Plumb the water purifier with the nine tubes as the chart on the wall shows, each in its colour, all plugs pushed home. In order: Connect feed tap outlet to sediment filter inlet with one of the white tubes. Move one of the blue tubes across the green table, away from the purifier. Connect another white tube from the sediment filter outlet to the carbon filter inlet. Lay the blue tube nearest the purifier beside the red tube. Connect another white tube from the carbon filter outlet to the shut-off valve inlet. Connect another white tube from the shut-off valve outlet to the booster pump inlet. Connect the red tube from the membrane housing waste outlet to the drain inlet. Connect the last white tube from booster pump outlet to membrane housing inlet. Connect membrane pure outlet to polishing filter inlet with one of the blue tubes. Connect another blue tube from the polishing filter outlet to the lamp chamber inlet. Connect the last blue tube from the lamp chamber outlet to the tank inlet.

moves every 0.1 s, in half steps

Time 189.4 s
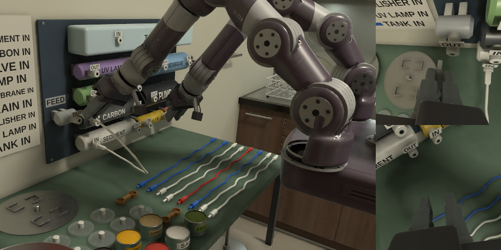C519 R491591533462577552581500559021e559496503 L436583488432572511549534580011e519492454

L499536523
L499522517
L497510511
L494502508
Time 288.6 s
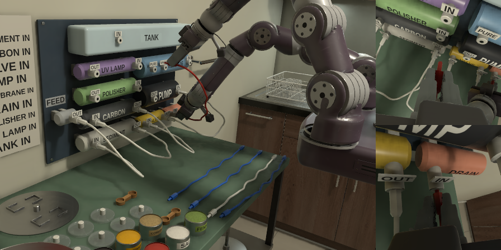C519 R497610601468563570543444570012e560523548 L489551543439576522534500594011e562475481

hold
hold
R484498509500500500500
R475498514497502499500
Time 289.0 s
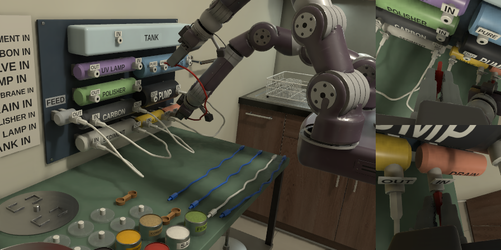C519 R496610602470564570544444570012e560524549 L489551543439576522534500594011e561475482

R478498516501496502500
R483498512504488507500
R481498513506490511500
R481498513505498509500
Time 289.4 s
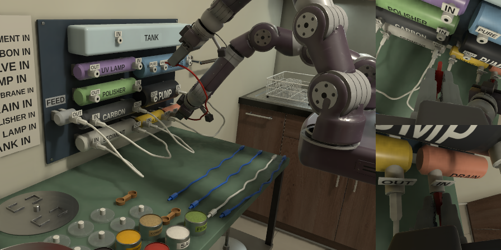C519 R496610602466563570543444571012e560524549 L490551542439576522534500594011e561475481

R481498513504504505500
R482498510500508500500
hold
R482498510501500504500
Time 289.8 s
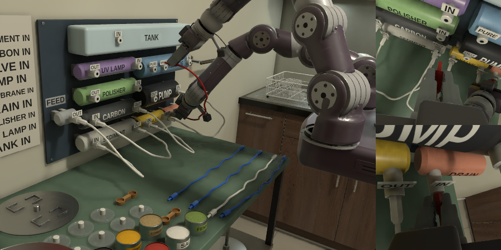C519 R496610602471564572546443569012e559526548 L489551543439576522534500594011e561475482

hold
hold
R492498502501494504500
R503498497501490504500
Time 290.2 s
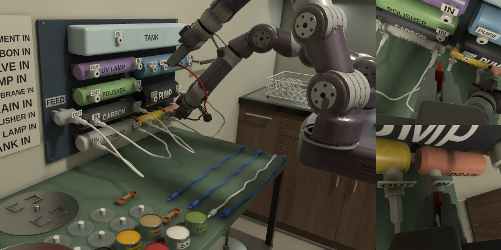C519 R496610602470563571545444569012e560525548 L489551543439576522534500594011e561475482

R505498496
hold
hold
hold
